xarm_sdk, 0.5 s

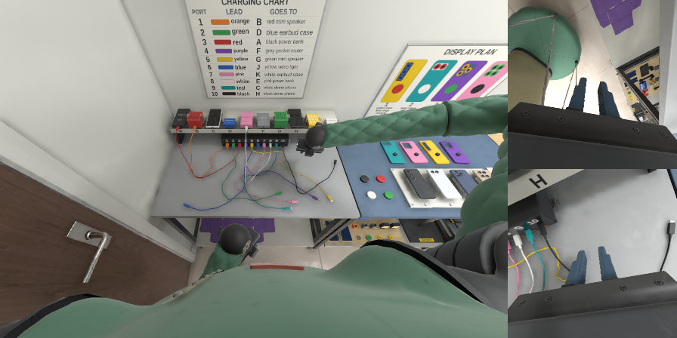R 660 -360 885, 43 -14 -89, -31 -95 0, 21. L 277 -31 812, 4 -23 -97, 63 -75 20, 21. Base. Head -9 54. Camera 129 -17 1550, 57 -9 -81, -16 -99 0
right.set_servo_cartesian([659.7, -359.9, 884.9, -179.9, -26.6, -18.0])
right.set_gripper_position(166)
left.set_servo_cartesian([277.1, -31.4, 811.8, 168.1, 6.4, 38.8])
left.set_gripper_position(163)
base.move(0.0, 0.0, 0.0)
head.move(-9.4, 54.3)

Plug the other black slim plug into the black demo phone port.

right.set_servo_cartesian([620.8, -485.3, 877.5, -180.0, -24.8, -27.4])
left.set_servo_cartesian([277.1, -30.8, 811.6, 168.1, 6.5, 38.8])
